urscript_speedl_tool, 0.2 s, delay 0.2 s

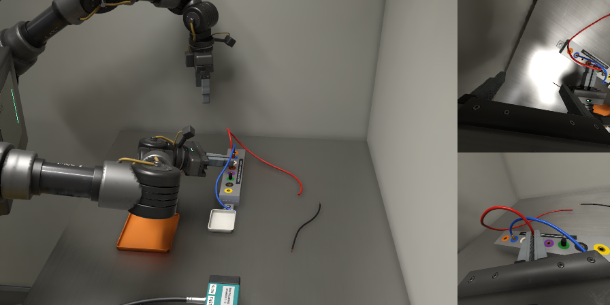R 1 745 1298, 93 24 28, 29 0 -96, 5. L -72 620 1479, 0 100 0, 19 0 -98, 110. Base. Camera 1598, 0 48 87, 100 0 0

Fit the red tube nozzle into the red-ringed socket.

speedl(in_tool([-0.020, 0.000, 0.004, 0.00, 0.00, 0.00]), a=5) # right
rq_move(255) # right
speedl(in_tool([0.000, 0.000, 0.000, 0.00, 0.00, 0.00]), a=5) # left
rq_move(0) # left
set_base([0.000, 0.000, 0.00])
